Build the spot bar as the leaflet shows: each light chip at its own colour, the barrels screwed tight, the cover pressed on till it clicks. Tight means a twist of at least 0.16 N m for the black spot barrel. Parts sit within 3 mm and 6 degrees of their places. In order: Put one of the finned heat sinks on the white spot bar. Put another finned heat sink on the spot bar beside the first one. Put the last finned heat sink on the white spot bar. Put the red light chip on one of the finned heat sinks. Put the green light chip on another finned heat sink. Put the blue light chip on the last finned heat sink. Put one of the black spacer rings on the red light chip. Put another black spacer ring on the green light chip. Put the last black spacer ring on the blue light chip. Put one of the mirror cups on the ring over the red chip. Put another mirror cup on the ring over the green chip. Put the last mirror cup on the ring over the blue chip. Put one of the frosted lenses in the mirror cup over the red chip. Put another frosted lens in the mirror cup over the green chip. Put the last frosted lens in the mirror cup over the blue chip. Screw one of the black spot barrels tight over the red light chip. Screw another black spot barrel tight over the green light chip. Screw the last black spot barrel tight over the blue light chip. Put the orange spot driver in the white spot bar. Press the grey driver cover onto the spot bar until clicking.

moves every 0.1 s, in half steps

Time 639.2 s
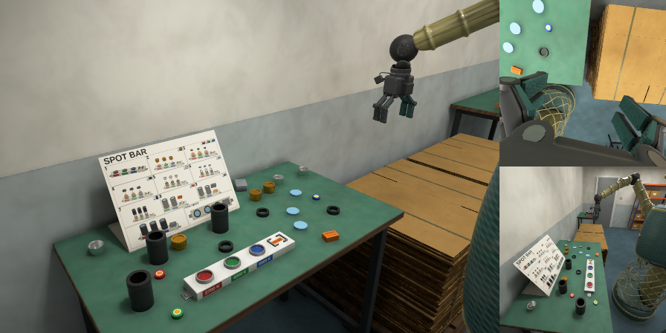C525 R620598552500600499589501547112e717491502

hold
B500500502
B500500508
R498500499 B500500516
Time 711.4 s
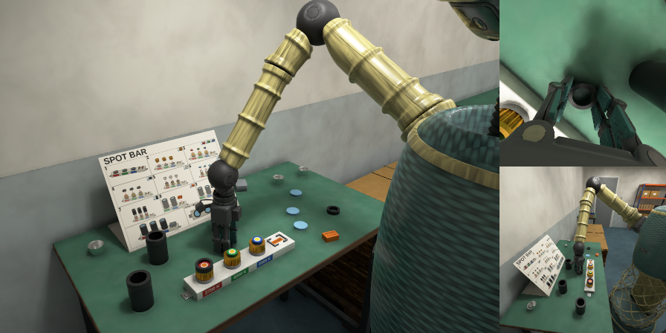C525 R479673481500600500531500595044e544519511

R500442493500494500500e536472507
R503422485500490500500e545462504
R504418469500488500500e543460497
R507428454500486500500
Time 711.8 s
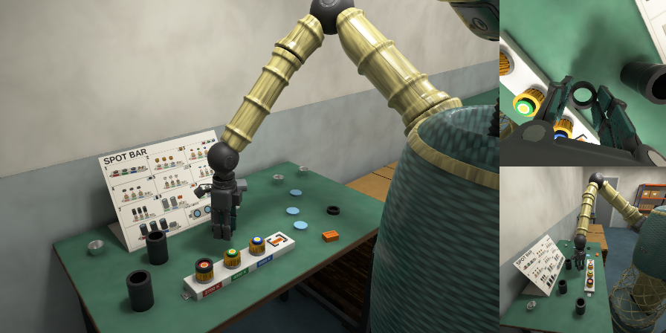C525 R480660479500600500526500597044e553511511

R508444438499486497500
R508458423499488497500
R509472422500488500500e490478467
R509484432500490500500
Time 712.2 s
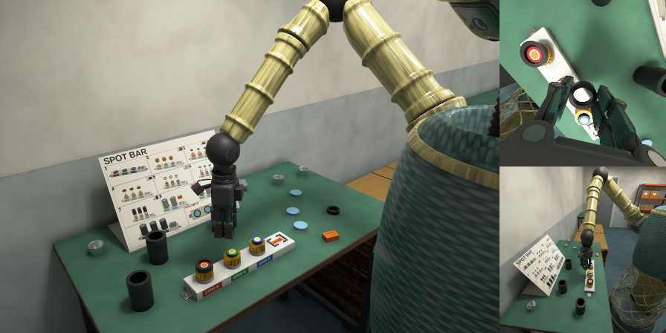C525 R481648462500600501515499599044e553504504

R508498452498492499500
R503510471
R500510486497498501500
R501504496
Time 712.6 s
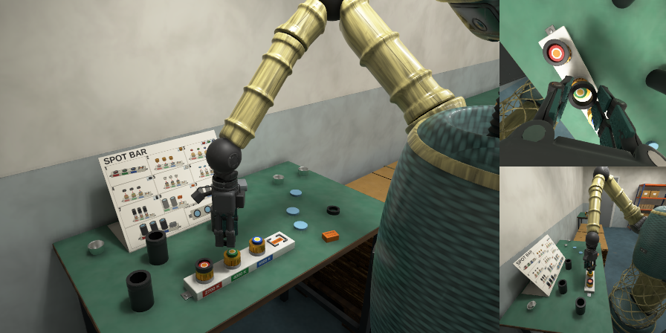C525 R482649455500600500511500599044e550503500

R501500498
hold
hold
R507504497
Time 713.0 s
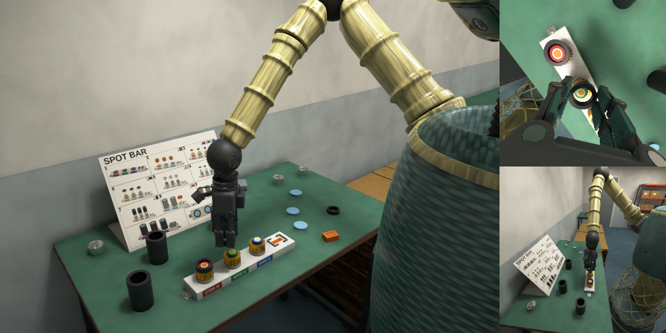C525 R482649455500600499511501599044e550503501

R514510497
R516516498
R511518498
R507520497
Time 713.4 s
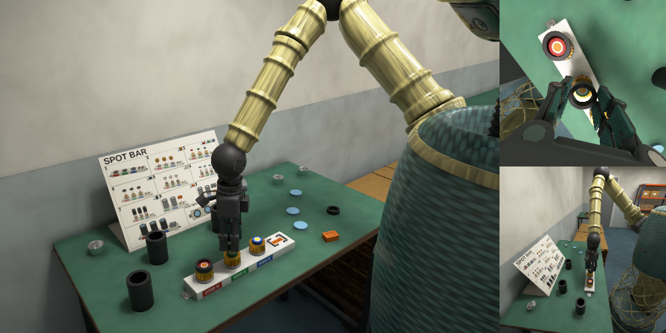C525 R485652454500600499511501599044e549503499

R503520499
R500518500e486510500
R501516498e487510501
R500514500e489506498
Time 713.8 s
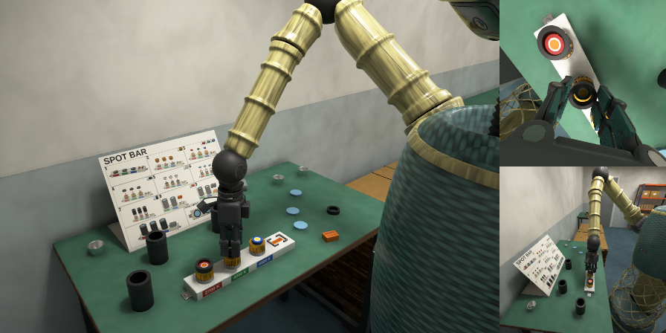C525 R486656454500600499511501599044e546505499

R500512500e491506496
R501510498e492506497
R500510500e492504497
R500506500e495504497
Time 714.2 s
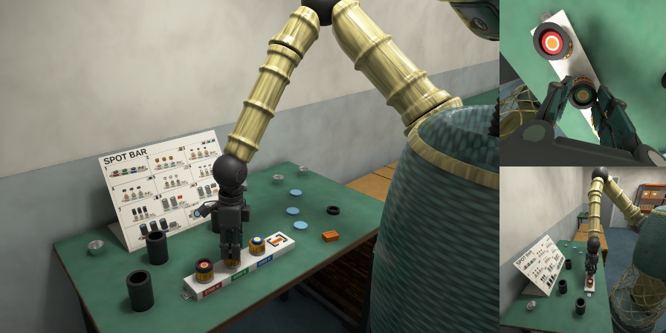C525 R486659454500600499511501599044e544506498

Re498502499
hold
R500502500
R500502500500500500514
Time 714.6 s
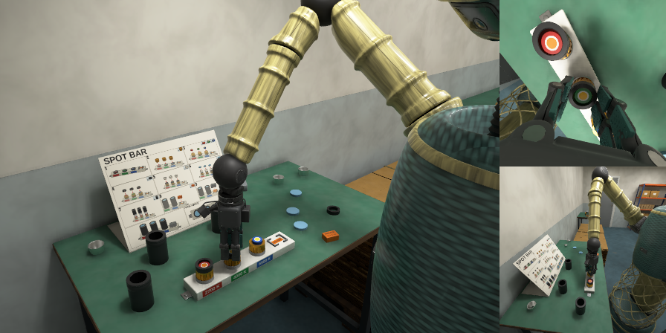C525 R486659454500600500511500599044e544506498

hold
hold
hold
R500496500500500500508
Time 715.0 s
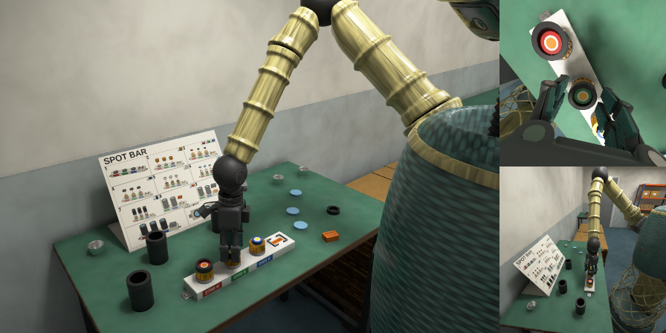C525 R486659454500600500511500599061e544506498

R500482500
R503466502500504500500
R517456514500512500500e544474513
R533456529500520500500e558470517
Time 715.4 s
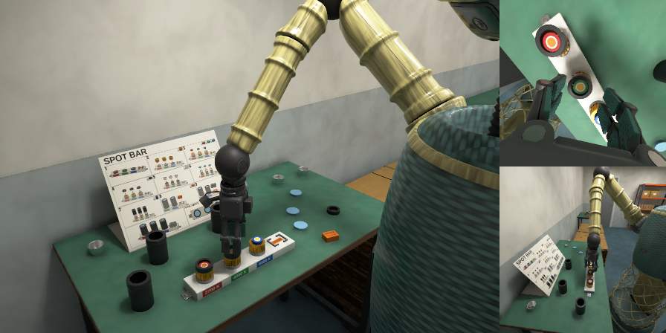C525 R487653456500600500515500599066e550502499

R552468549500528500500e569468519
R566480563500532500500e577470522
R574490569500534500500e577474522
R577496572501534498500e573478520
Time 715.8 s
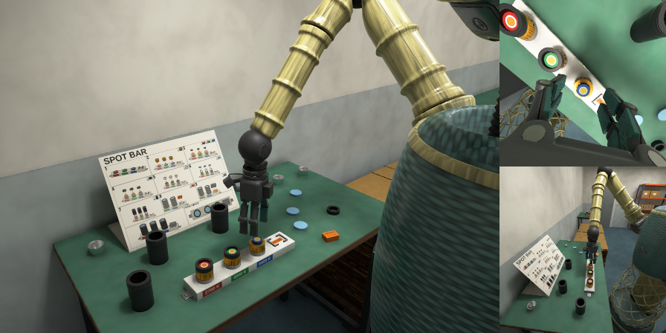C525 R503648470499600499541501591066e566496504

R577500572501534498500e570480518
R575504571501536498500e568482514
R577506572501536498500e564486511
R579508572501534498500e564486511
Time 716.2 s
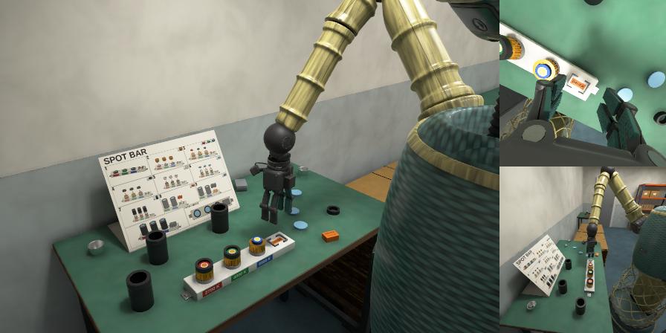C525 R520649486500600499564501577066e582492508

R577508572501534498500e563488510
R577508572501536498500e562490508
R577506572503536499500e563492506
R578506574503536499500e563494506
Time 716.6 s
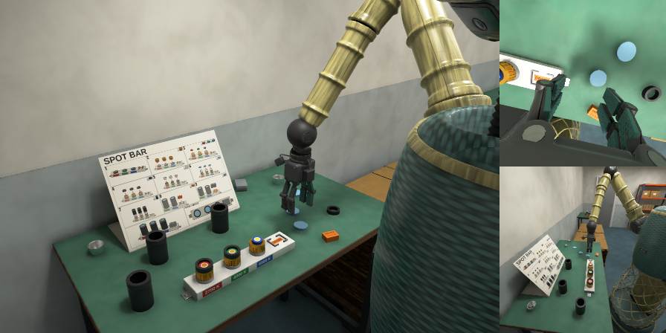C525 R535650500499600499580501560066e598491511

R578508574501534498500e560496504
R578508574502534497500e557498504
R577508572502536497500e554498502
R577512572503536499500e548500503
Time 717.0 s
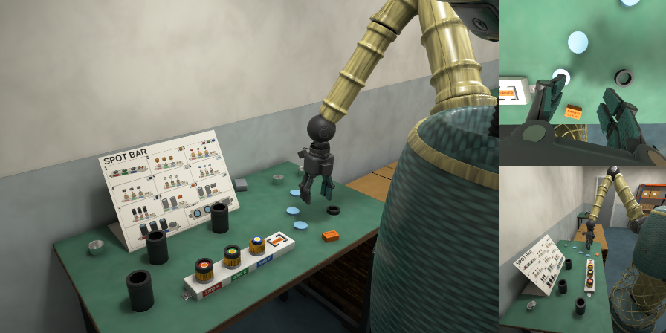C525 R554653517499600499594501533066e613491513

R577518572503536499500e542504506
R575522571502534497500e532508507
R564530562502530497500e514512512
R552536551501528498500
